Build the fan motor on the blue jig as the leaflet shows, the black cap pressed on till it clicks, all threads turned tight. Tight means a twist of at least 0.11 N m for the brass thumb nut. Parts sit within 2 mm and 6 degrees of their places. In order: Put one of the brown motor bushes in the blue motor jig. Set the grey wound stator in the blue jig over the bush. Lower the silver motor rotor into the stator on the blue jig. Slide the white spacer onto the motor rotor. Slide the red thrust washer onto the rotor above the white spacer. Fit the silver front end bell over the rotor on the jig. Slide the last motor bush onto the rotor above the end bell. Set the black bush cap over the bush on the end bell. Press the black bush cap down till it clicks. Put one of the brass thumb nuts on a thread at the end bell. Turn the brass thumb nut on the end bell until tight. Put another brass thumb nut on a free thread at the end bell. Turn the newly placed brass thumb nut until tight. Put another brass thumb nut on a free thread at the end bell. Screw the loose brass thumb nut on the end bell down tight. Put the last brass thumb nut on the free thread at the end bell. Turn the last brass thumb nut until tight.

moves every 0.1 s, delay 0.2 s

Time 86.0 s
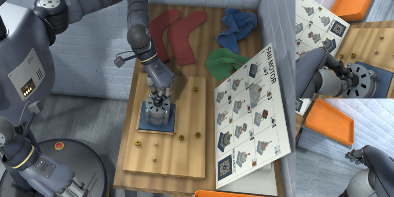C551 R448692338500600500592500462096t515488623i521606624m504606625r487607622l472604602e368673298 L507729437501600500429500571000t515461624i524449626m506451624r490460561l479461555e484684535

L501514501l500499498
L501516501
Lr499499499l500499499
hold
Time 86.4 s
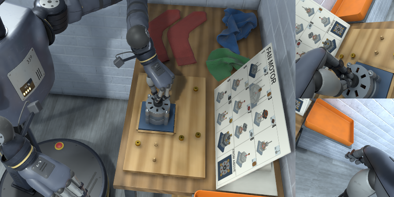C551 R448692338500600500592500462096t515488623i521606624m504606625r487607622l472604602e368673298 L507729437501600499429501571000t515461624i524450625m506452624r491459559l479460553e484684535

hold
L501508501
L501501501r500499499
L501500500t501498499i499499500m500497501r500500501l501500501
L500500500t500505500i500493500m500489501r500500502l501501504
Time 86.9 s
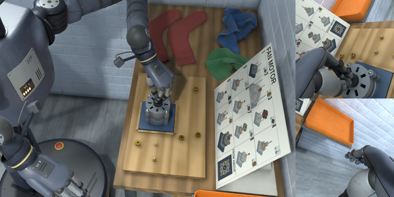C551 R448692338500600500592500461096t515488623i521606624m504606625r487607622l472604602e368673298 L507729437500600500429500571000t515460624i524450625m506452624r490458558l479459552e484684535

Lt500510501i500488501m500485502r500502507l500501503
Lt500510501i501488501m500485502r500501506l500502506
Li499490500m500490501r500501505
Lm500497500
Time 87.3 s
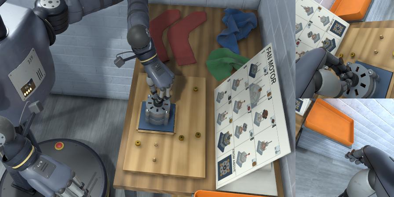C551 R448692338500600500592500461096t515488623i521606624m504606625r487607622l472604602e368673298 L507729437500600500430500571005t515464624i524444626m506444625r490459561l479460555e484684535

L500500500i499494499
Li500499500
Li500501500
L499499499t500504500i500498501m500496500
